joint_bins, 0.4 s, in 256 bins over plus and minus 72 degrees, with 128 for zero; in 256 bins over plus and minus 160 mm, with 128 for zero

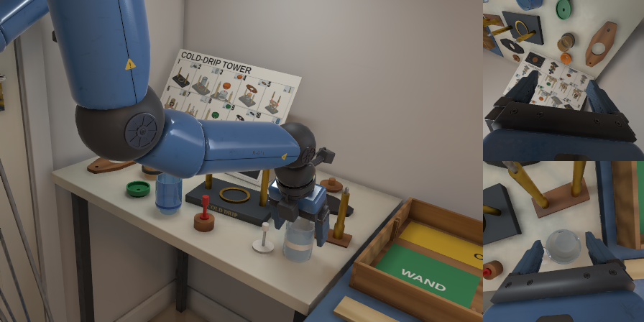R joints 15 2 77 7 -57 162, 512 -308 60, 40 0 -92, 0 -100 0, 82. L joints 13 6 108 24 -95 -5, 533 226 266, 38 -34 -86, 4 94 -35, 94. Torso joints 817. Base. Camera -223 -608 540, 78 48 -40, 55 -83 8

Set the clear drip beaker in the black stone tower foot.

128 128 128 128 128 128 60 128 128 128 128 128 128 255 128 128 128 128
